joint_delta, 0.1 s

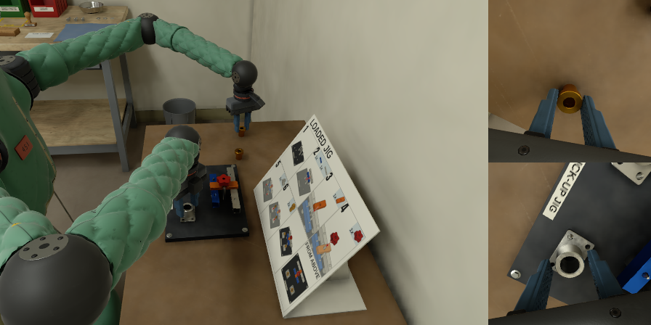R joints 120 55 -121 133 -82 74 123, 562 -216 48, 0 0 -100, 77 64 1, 44. L joints 96 42 -96 100 94 -87 -17, 800 173 37, 0 0 -100, -97 -26 0, 29. Torso joints 536. Camera 518 -959 764, 20 77 -61, 97 -22 4

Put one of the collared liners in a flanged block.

R508501508499513509497500 L500500500500500500500471
